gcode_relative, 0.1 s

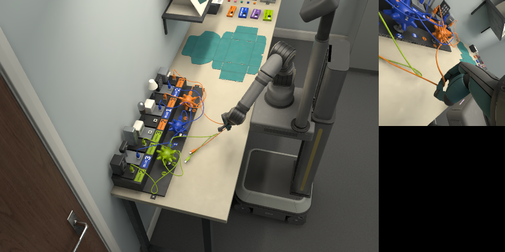R 272 260 101, -6 -2 -100, 56 -83 -2, 0, tips 16 33 91, 16 41 91, 5 38 53. Base. Camera 37 1383 1491, 23 -60 -77, -96 -28 -7

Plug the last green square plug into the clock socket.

G91 G1 X2.8 Y5.6 Z10.7 A0.7 B-0.1 C1.1 S0.4
